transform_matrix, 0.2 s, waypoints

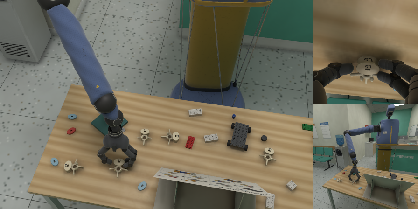R 759 -480 18, 34 0 -94, 1 100 1, 52, tips 0 -38 162, 15 36 163, -15 36 163. Base. Camera 1376 -249 1415, -56 -5 -83, -6 100 -1
matrix: -0.942 0.011 0.336 0.759 0.012 1.000 0.002 -0.480 -0.336 0.006 -0.942 0.018; gripper: 0.052; thumb: 0.000 -0.038 0.162; index: 0.015 0.036 0.163; middle: -0.015 0.036 0.163
base: 0.000 0.000 0.000

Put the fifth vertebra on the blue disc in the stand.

matrix: -0.941 0.010 0.337 0.759 0.012 1.000 0.002 -0.480 -0.337 0.006 -0.941 0.013; gripper: 0.035; thumb: 0.000 -0.027 0.159; index: 0.015 0.025 0.160; middle: -0.015 0.025 0.160
